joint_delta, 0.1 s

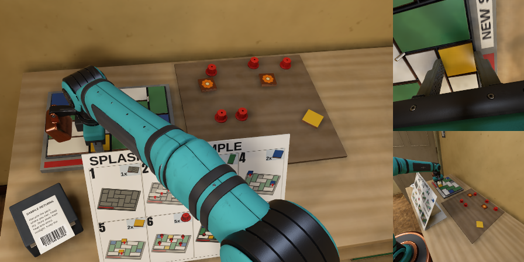R joints -21 11 100 -1 66 -59, 720 245 38, 7 0 -100, -98 17 -7, 49. Base. Camera 111 231 884, 54 -24 -81, -32 -95 6

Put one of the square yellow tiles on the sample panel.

R498501500495502504491 B500500500
